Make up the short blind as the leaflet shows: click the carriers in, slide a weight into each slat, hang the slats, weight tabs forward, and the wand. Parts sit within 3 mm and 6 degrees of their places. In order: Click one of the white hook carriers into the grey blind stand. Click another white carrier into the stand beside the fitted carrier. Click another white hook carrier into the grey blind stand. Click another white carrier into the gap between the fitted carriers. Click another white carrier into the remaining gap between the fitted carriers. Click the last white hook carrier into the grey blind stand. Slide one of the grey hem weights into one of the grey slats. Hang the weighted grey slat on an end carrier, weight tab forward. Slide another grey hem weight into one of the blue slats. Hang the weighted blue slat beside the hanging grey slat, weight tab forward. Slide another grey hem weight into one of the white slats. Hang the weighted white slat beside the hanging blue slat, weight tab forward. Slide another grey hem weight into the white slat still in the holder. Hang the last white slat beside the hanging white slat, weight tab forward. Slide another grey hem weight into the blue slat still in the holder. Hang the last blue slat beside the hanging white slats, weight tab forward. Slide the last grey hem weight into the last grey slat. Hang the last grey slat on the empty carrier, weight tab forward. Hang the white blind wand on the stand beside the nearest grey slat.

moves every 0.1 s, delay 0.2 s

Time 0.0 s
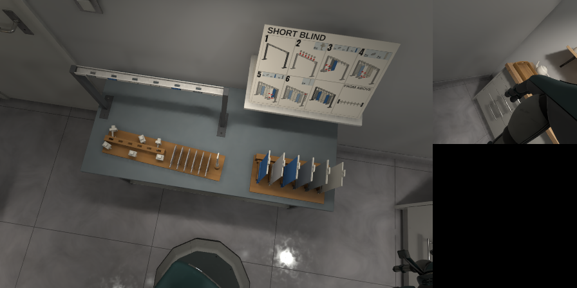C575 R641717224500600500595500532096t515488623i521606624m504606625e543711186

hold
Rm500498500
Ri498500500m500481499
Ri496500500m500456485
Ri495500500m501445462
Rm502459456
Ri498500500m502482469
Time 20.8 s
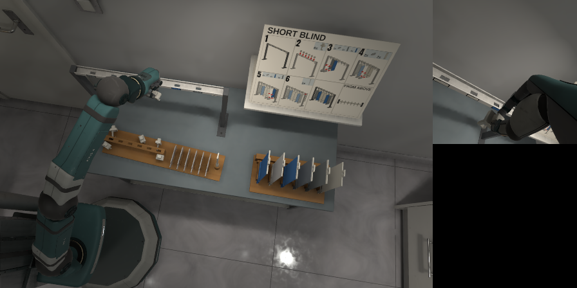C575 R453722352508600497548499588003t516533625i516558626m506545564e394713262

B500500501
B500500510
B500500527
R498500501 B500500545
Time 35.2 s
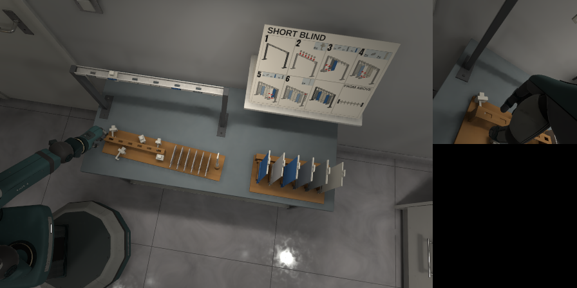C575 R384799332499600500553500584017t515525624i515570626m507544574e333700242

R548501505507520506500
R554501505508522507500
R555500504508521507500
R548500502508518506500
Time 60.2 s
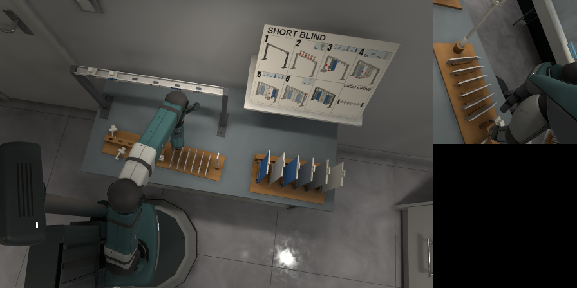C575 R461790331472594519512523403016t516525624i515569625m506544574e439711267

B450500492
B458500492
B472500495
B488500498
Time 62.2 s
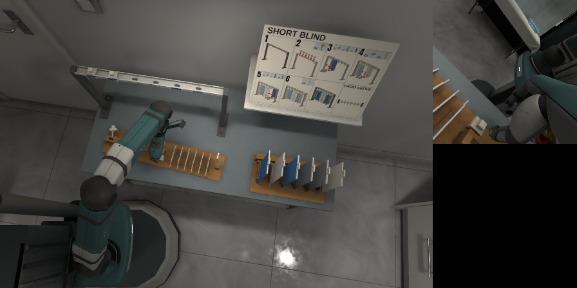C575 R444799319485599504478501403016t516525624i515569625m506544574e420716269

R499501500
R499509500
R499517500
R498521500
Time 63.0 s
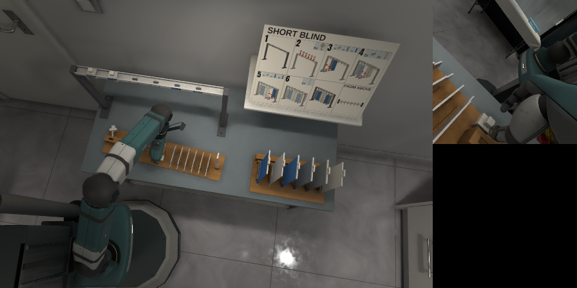C575 R443807319485599504478500402016t516525624i515569625m506544574e420718271

R500510500
hold
R500501500
Rt500504500i500496500
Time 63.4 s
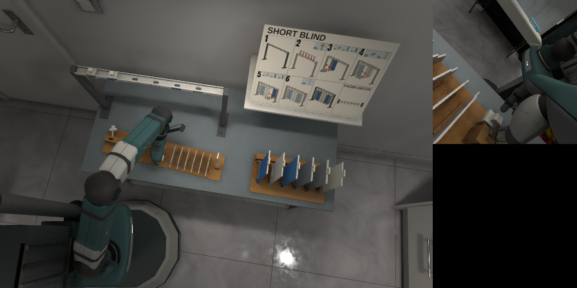C575 R443813319485599503478500402016t516525624i515569625m506544574e421720273

hold
R500500500i500496500
Rt500503500i500496500
Ri500496500
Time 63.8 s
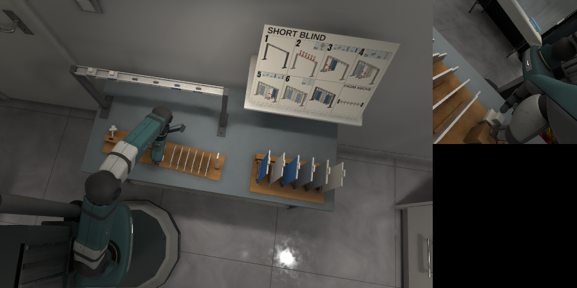C575 R443813319485599504478500402012t516528624i515567625m506544574e421720273

Rt499502500i500496500
Rt499503500i500496500
Ri500496500
Rt500503500i500496500
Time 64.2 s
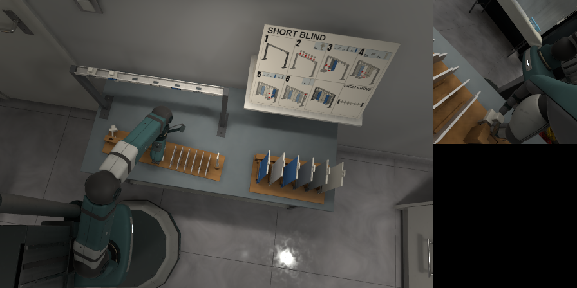C575 R443813319485599504478500402007t515531624i515562625m506544574e421720273

Rt500503500i501495500
Rt500501500i500497499
Rt501505498i501493497m500500497
R500499500i501494497
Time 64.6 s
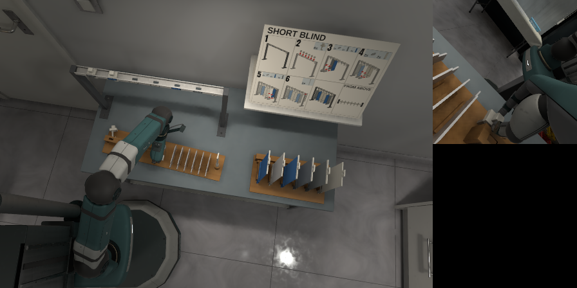C575 R443813319485599504478500402004t515533624i516559626m506544574e421720273

R500493500t501508498i501493498m500500497
R500486500i501494499m500500497
R500480499m500500497
R500477499m500500497
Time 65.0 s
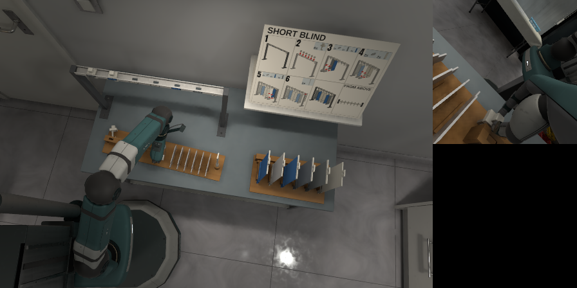C575 R443811319486599504478500402003t515533624i516558625m507544571e420719272

R500472500
R500468500t500506499m500500497
R500472500
R500480500
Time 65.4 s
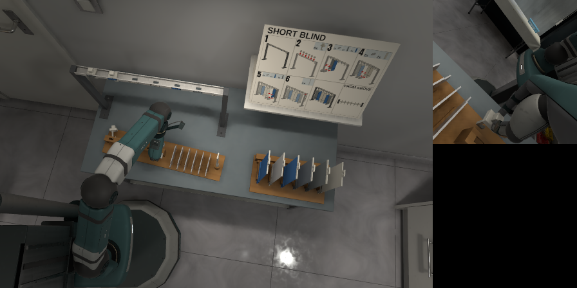C575 R443800319486599504478501402003t515533624i516558626m507544568e419716269

R500491500m500501498
hold
hold
R501494503504495503500
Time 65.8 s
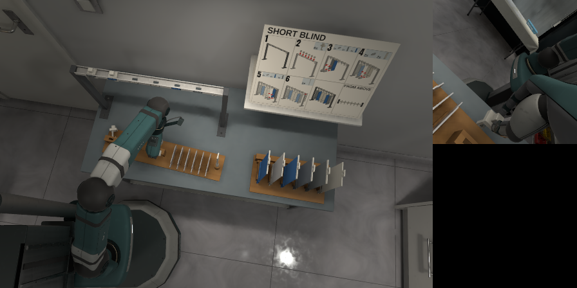C575 R443793319486599504478500402003t515533624i516558626m507545565e418714268

R502487506509489505500
R502479509515482508500
R503475512518476509500
R504471515520471509500
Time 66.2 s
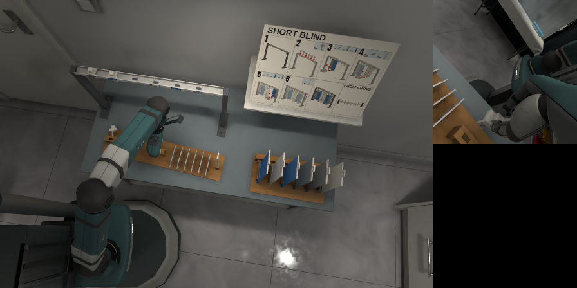C575 R443789321479597510489508401003t515533624i516558626m507545565e417712265

R505470516521468508500
R505469517520467506500
R505469518520466504500
R504469519519464503500
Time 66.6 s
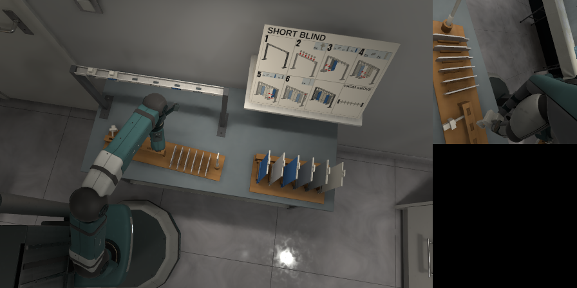C575 R444778327461589523523534409003t515533624i516558626m507545565e416709260

R504470519518463501500
R505470520517463499500
R504470521516463496500
R503470521515462494500t502507498
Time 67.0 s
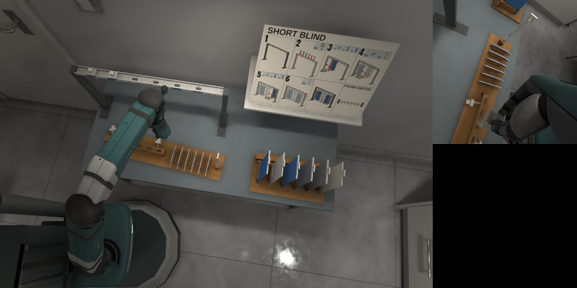C575 R445764335444580521561557444003t515533624i516558626m507545565e415706257

R502469521514461492500
R502469521513461491500
R501468522513460489500
R500469522512461487500
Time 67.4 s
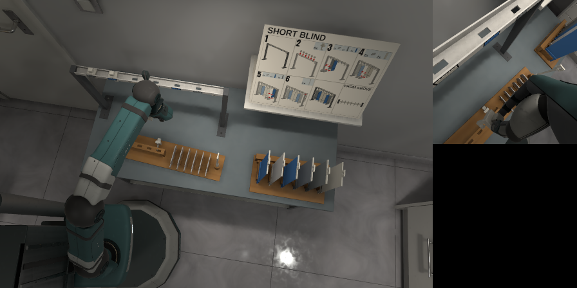C575 R446750345443582504582557507003t516533624i516558626m507545565e415707258

R499469522511461485500
R498469522510461483500
R498470522509462481500
R500473521509465480500
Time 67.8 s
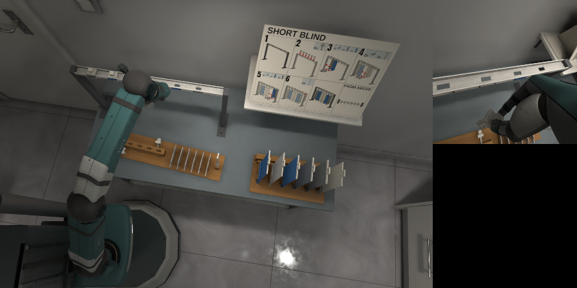C575 R447736354462592490571535561003t516533624i516558626m507545565e415709262

R501478521508468480500
R503484519507473481500
R505488518506479484500
R504492513504485488500
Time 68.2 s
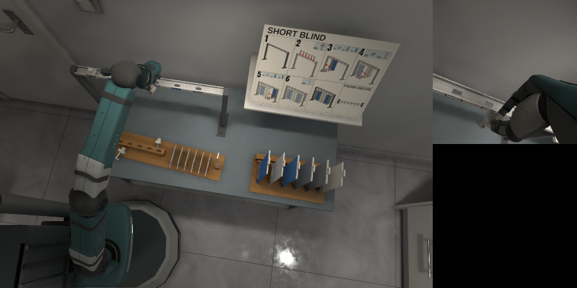C575 R448727362492599490542512590003t516533624i516558626m507545565e415711265

R503496509503490491500t500506498
R501498504
R500499501501499499500
hold
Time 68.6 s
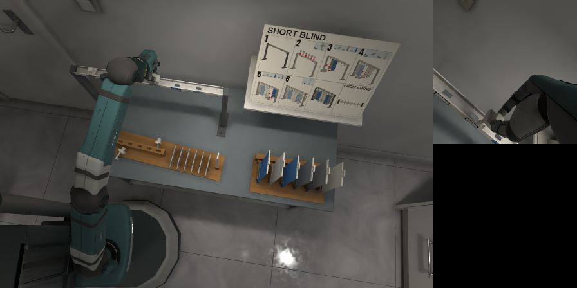C575 R451723368513599498519500598003t516533624i516558626m507545565e415712266

R500500500
hold
hold
R501500499
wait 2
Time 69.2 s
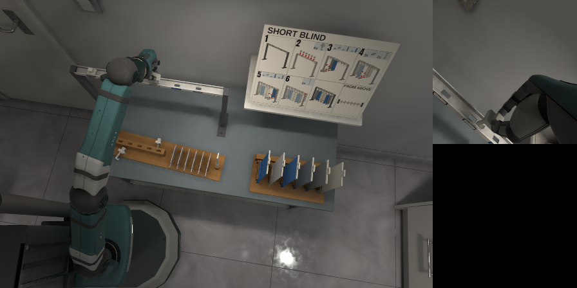C575 R451723368514599499519499598003t515533624i516558626m507545565e414712266

hold
B501500500
B510500499
B524500499
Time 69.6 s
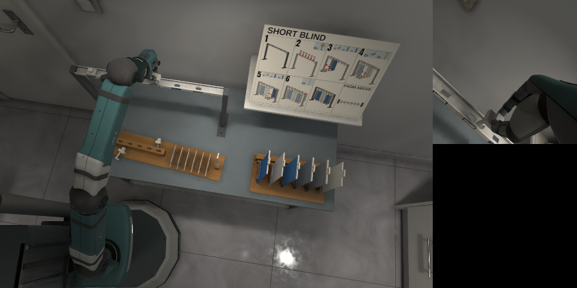C575 R451723368514599499519499598003t515533624i516558626m507545565e415712266

B536500500
B537500501
B527500501
hold
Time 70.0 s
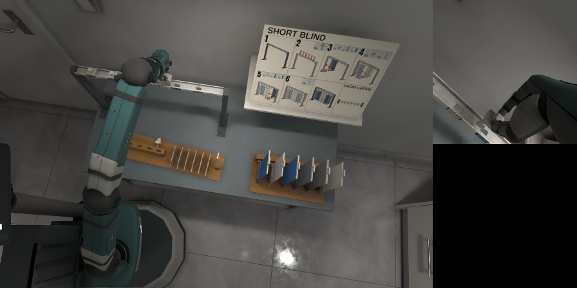C575 R463723368514599499519499598003t515533624i516558626m507545565e423712266

hold
hold
hold
hold
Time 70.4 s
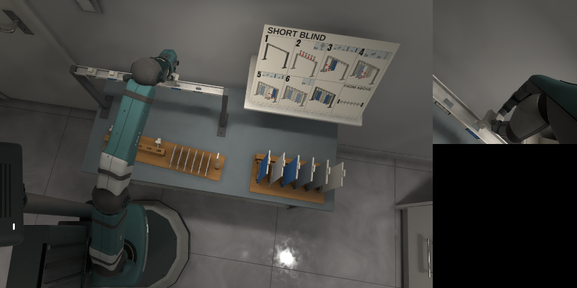C575 R466723368514599499519499598003t515533624i516558626m507545565e430712266

hold
hold
hold
R502500501
R503501502
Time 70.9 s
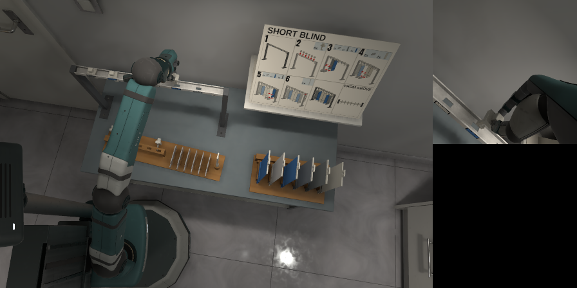C575 R467723368514599499519499598003t515533624i516558626m507545565e430712266

hold
R501500500500500500500
hold
hold
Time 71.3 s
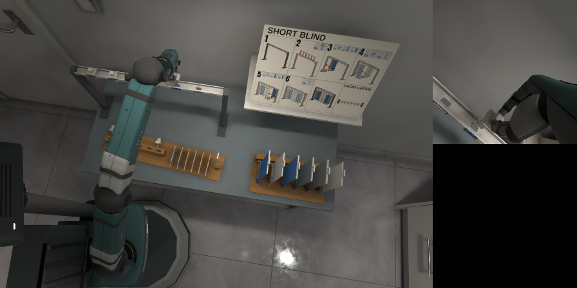C575 R468724369514599498519499598003t515533624i516558626m507545565e431713267

hold
hold
hold
R499500500
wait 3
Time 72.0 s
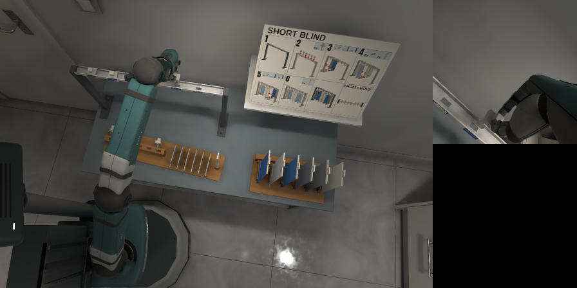C575 R468724369514599498519499598003t515533624i516558626m507545565e431713267

R499504500
R499508499500499499500
R499509499501498498500
R499509499501498498500
R499507500
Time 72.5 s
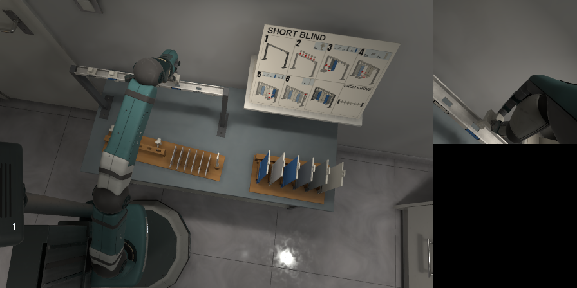C575 R468725369514599499518499598003t515533624i516558626m507545565e430712266

R500505500
R500503500
R500502499
R500502500
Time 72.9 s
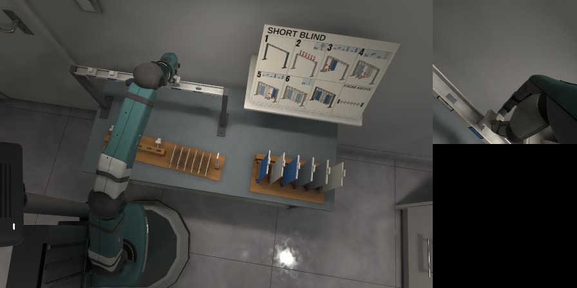C575 R467729369516599500516498599003t515533624i516558626m507545565e428709262

hold
hold
hold
R500504499
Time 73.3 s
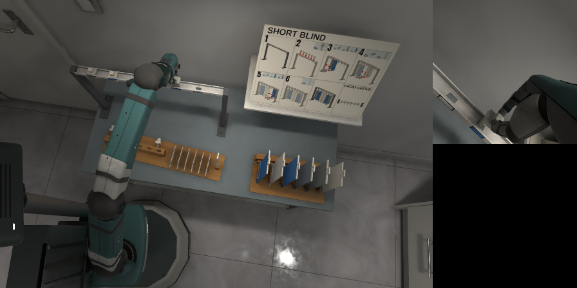C575 R467729369516599500516498599003t515533624i516558626m507545565e428709262

R500508499500499499500
R500510499
R500509500
R501507500
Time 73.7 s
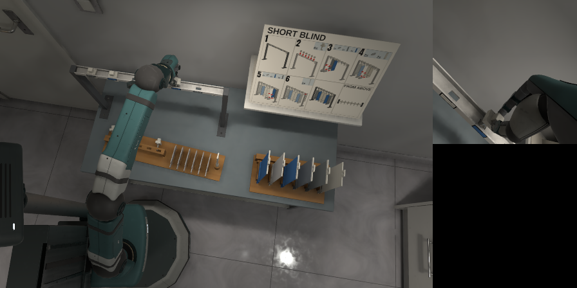C575 R467732369517599500515498599003t515533624i516558626m507545565e428708261

R501506500
hold
R500501500t500504499i501495498
Rt500501500i500498500
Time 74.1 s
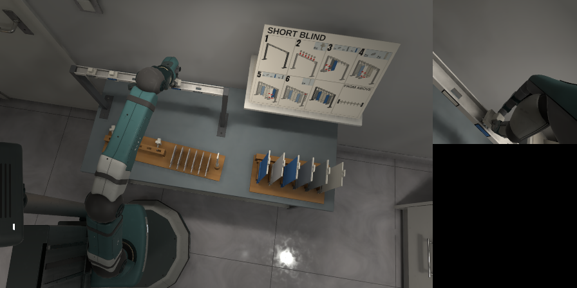C575 R468734369517599500515497599003t515534624i516558626m507545565e428707260

Rt500499500i500501500
Rt500497500i499503500
Rt500495500i499505500
Rt500493500i499509499m500500502
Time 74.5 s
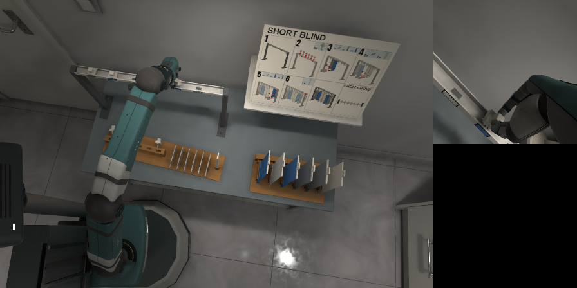C575 R468734369517599500515497599005t515532624i516559626m507545565e428708260

Rt500497500i500506499m500499506
Ri500503499m500500505
R500498500t500501500m499501504
R500492500i500499500m500500502
